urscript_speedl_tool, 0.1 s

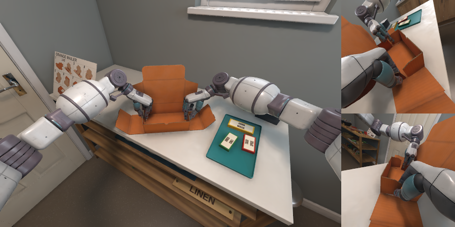R 95 536 574, -27 93 -26, -96 -26 6, 0, tips 22 48 153, 26 66 155, 9 55 79. L -144 543 591, -1 100 2, -100 -1 -7, 0, tips 22 -45 153, 25 -63 154, 9 -56 77. Base. Head -2 42. Camera 1464, 0 67 75, 100 0 0

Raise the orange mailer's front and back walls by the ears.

speedl(in_tool([-0.023, -0.009, 0.038, 0.00, 0.00, 0.00]), a=5) # right
rq_move(255) # right
set_thumb([0.000, 0.000, 0.000]) # right
set_index([0.000, 0.000, 0.000]) # right
set_middle([0.000, 0.000, 0.000]) # right
speedl(in_tool([0.000, 0.001, -0.005, 0.00, 0.00, 0.00]), a=5) # left
rq_move(255) # left
set_thumb([0.000, 0.000, 0.000]) # left
set_index([0.000, 0.000, 0.000]) # left
set_middle([0.000, 0.000, 0.000]) # left
set_base([0.000, 0.000, 0.00])
set_head([0.00, 0.00])
